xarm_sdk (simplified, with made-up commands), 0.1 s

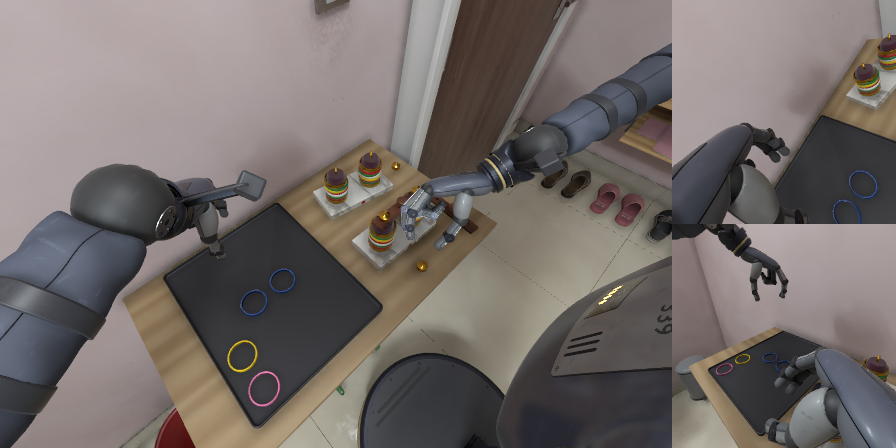R 332 -71 196, -21 65 -73, 87 46 16, 36, tips 15 21 124, 24 72 125, 6 73 125, -10 40 66, -21 39 60. L 540 199 253, 0 0 -100, -90 43 0, 64, tips 15 -7 124, 24 -86 126, 6 -86 126, -10 -40 66, -21 -38 59. Base. Camera 209 222 645, 45 -35 -82, -65 -76 -3
right.set_servo_cartesian([331.8, -70.9, 196.3, 167.8, -41.6, 126.2])
right.set_gripper_position(318)
right.move_thumb(14.7, 21.5, 124.2)
right.move_index(24.0, 72.0, 125.4)
right.move_middle(5.9, 72.6, 125.3)
right.move_ring(-9.9, 40.3, 65.8)
right.move_little(-21.3, 39.0, 59.5)
left.set_servo_cartesian([539.6, 199.2, 252.5, -179.9, -0.1, -115.3])
left.set_gripper_position(569)
left.move_thumb(14.8, -7.0, 124.5)
left.move_index(23.5, -86.3, 125.6)
left.move_middle(6.3, -86.2, 125.7)
left.move_ring(-9.8, -40.2, 65.7)
left.move_little(-21.2, -38.5, 59.1)
base.move(0.0, 0.0, 0.0)

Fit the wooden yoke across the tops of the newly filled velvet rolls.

right.set_servo_cartesian([311.0, -72.4, 183.8, 189.9, -49.4, 102.0])
right.set_gripper_position(321)
right.move_thumb(14.8, 21.2, 124.3)
right.move_index(24.0, 72.2, 125.4)
right.move_middle(5.9, 72.8, 125.3)
right.move_little(-21.1, 39.2, 59.5)
left.set_servo_cartesian([539.5, 199.2, 252.2, -179.9, -0.1, -115.3])
left.set_gripper_position(568)
left.move_thumb(14.4, -7.3, 124.5)
left.move_index(23.5, -86.5, 125.6)
left.move_middle(6.3, -86.4, 125.8)
left.move_ring(-10.2, -40.2, 65.3)
left.move_little(-20.4, -38.6, 58.3)
